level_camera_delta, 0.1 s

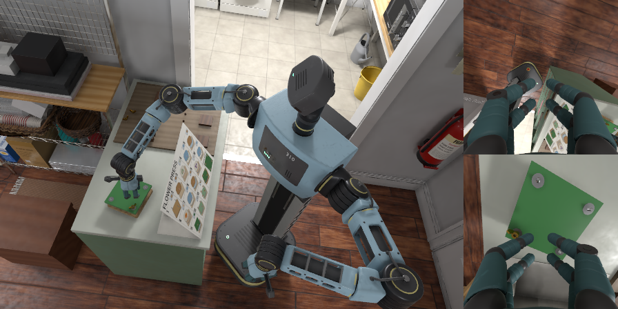R -309 1209 599, 0 100 0, -12 0 99, 20, tips 19 -18 131, 19 18 131, -19 18 131, -19 -18 131. L 173 990 228, 0 100 0, -99 1 -17, 15, tips 18 15 131, 19 -16 131, -19 -15 131, -19 16 131. Base. Camera 2142, 8 83 56, 100 -9 0

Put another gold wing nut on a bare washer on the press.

R500500513500433500501i500499500m500501500r500499500 L500500500500500500501t500500500m500500500r500500500 B500500500
